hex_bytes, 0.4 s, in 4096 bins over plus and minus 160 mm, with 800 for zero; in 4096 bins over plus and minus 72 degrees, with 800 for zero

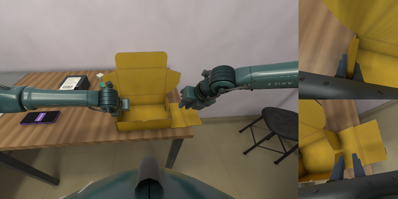R 151 379 352, -24 90 36, 97 25 2, 21. L -143 449 394, -4 85 53, 100 0 9, 10. Base. Head 0 44. Camera 477, 0 69 72, 100 0 0

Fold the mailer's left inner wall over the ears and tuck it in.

919C4084797A6DC918D96800800800800800800ED7800800800800800
